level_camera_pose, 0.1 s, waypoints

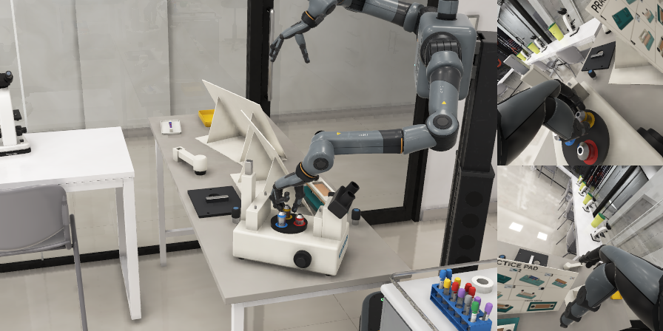R 154 566 2288, 0 100 0, -98 0 19, 96, tips 17 -13 122, 29 106 123, 6 107 125, -18 107 121. L 136 912 1828, 2 100 2, 89 -1 -45, 23, tips 18 -28 123, 25 -67 124, 6 -68 124, -13 -40 59. Base. Camera 1059, 1 39 92, 100 -2 0
R538642822500600500402500519096t500500500i500500500m500500500r500500500 L534728707502600502589499455023t500500500i500500500m500500500r500500500 B500500500

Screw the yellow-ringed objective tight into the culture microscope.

L533728707500600501594499534025t500502500i500499500m500499500
